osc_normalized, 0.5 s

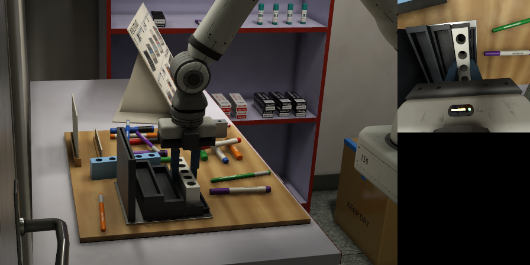R 555 -96 68, 0 -6 -100, -100 2 0, 27. Base. Camera 865 1090 630, -26 -90 -36, -97 26 4

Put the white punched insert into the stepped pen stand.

[-0.023, 0.005, 0.085, 0.046, -0.155, -0.001, 0.99, 0.000, 0.000, 0.000]
